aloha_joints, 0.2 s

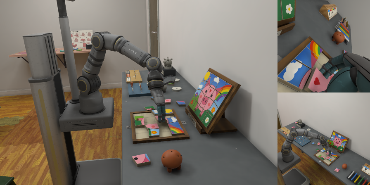R joints 34 22 -7 92 -37 49 77, 393 -378 35, 2 0 -100, -10 -99 0, 35, tips 13 14 104, 20 63 105, 6 62 105. Torso joints 349. Base. Camera 259 -1147 420, 6 94 -33, 100 -8 -5
[0.587, 0.384, -0.127, 1.612, -0.639, 0.852, 1.339, 0.44, 0.013, 0.014, 0.104, 0.020, 0.063, 0.105, 0.006, 0.062, 0.105, 0.349, 0.000, 0.000, 0.000]

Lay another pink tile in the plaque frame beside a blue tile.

[0.581, 0.396, -0.134, 1.624, -0.648, 0.838, 1.363, 0.26, 0.014, 0.025, 0.103, 0.019, 0.056, 0.104, 0.005, 0.058, 0.104, 0.349, 0.000, 0.000, 0.000]
